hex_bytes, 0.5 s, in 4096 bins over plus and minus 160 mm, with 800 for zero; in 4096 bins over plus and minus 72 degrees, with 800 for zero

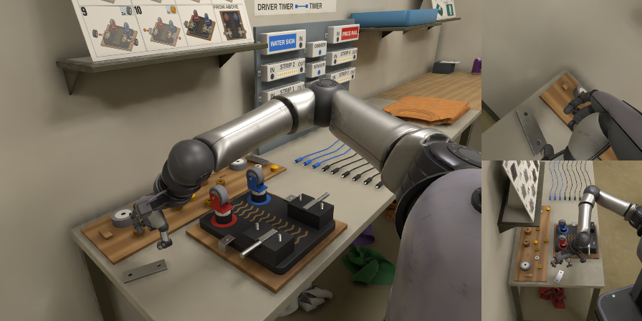R -185 367 485, -11 99 -10, -75 -1 66, 34, tips 13 7 94, 13 70 93, 5 36 62, -8 34 56. Base. Camera 426, -2 40 92, 100 5 0

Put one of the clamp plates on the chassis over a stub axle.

86183B99B7C482D9C4A8C8028247F68017DA7FB8008008008008007F2800800800
